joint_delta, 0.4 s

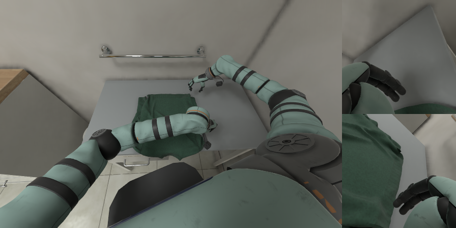R joints 37 67 -32 80 119 -71 -30, 517 -371 291, -1 0 -100, 58 82 0, 40, tips 13 13 104, 18 66 105, 3 65 105. L joints 68 -11 -72 84 63 -77 46, 252 -282 293, 0 0 -100, -18 98 0, 35, tips 13 -15 104, 18 -63 106, 3 -63 105. Torso joints 277. Base. Head -22 52. Camera 109 -32 783, 50 -23 -83, -37 -93 3

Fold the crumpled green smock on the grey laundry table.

R484524546546498490526499t500500500i500500500m500500500 L523499509525502464530499t500500500i500500500m500500499 T459 B500500500 E501500
